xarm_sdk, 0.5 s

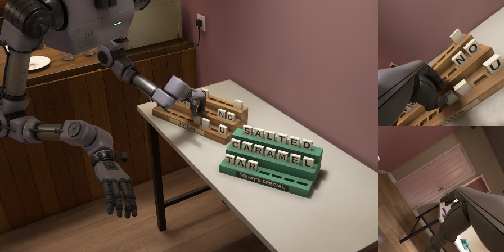R 422 -326 214, 38 -48 -79, 86 -13 49, 96, tips 15 -12 123, 26 105 124, 5 106 125, -16 106 122, -40 102 103. L 149 388 91, -12 17 -98, -6 -99 -16, 16, tips 15 -32 124, 22 -62 125, 5 -63 126, -11 -40 66, -27 -38 59. Base. Camera 1084 -852 965, -53 67 -52, 80 60 -4
right.set_servo_cartesian([421.7, -326.5, 213.5, 148.0, 21.3, 68.7])
right.set_gripper_position(850)
right.move_thumb(15.0, -12.1, 123.1)
right.move_index(25.9, 105.4, 124.4)
right.move_middle(5.0, 106.3, 125.3)
right.move_ring(-16.1, 106.2, 121.7)
right.move_little(-39.7, 102.0, 103.2)
left.set_servo_cartesian([149.1, 388.3, 90.8, -170.7, 7.6, -2.0])
left.set_gripper_position(139)
left.move_thumb(14.6, -31.7, 124.2)
left.move_index(21.8, -62.3, 125.4)
left.move_middle(5.0, -62.6, 125.7)
left.move_ring(-11.3, -39.7, 65.6)
left.move_little(-27.1, -37.6, 59.0)
base.move(0.0, 0.0, 0.0)

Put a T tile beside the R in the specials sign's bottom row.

right.set_servo_cartesian([421.9, -326.5, 213.8, 148.0, 21.3, 68.7])
right.move_thumb(15.0, -12.0, 123.1)
left.set_servo_cartesian([146.8, 389.2, 77.7, -170.6, 8.0, -1.8])
left.set_gripper_position(138)
left.move_thumb(14.6, -31.9, 124.2)
left.move_index(21.5, -62.4, 125.4)
left.move_middle(5.0, -61.9, 125.7)
left.move_ring(-11.4, -39.7, 65.5)
left.move_little(-27.5, -38.0, 58.4)
base.move(0.1, 0.2, 0.0)
